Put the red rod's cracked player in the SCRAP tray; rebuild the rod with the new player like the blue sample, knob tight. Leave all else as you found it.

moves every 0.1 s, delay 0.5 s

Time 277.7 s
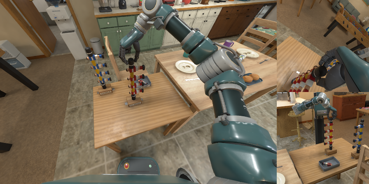C552 R491566355500600500404500472029t515522624i524567625m507566625r490540566l478539559e567548313 E500551

R499500499500500500500i500495500m500501499
R500500499500503500500t501505500i500498500m500496499
R500500499500510499500t501511498i499496498m500493498r500500497l501500498
R500500499500518499500t501512498e514498495
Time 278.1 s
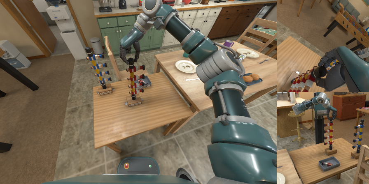C552 R490566355500600500404500472025t515521624i524562625m507562626r490540566l478539559e567548313 E500551

R499500499500522500500t501512498i499495498m500493498r500500497l501500497
R499500500500523500500t503514497i499494498m500492497r500500497
R499500500500523500500t504515497i499493498m499490496r500500497l501500498
R499500500501523499500t506518496m499488495r500500497l500500498e515493493
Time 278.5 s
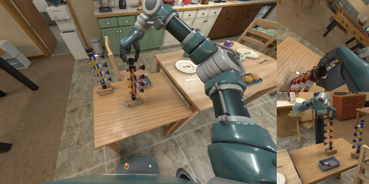C552 R490566355500600500403500477023t515523624i524560626m506561625r490540565l479539559e568549313 E500551

R500500501501524499500t507520495i498493497m499486494r500500497l500500498
R500501501500524500500t509521494i498493497m499485493l500500498
R500501501500524500500t511521494r500501497l500501498
R501500501500524499500l500501498
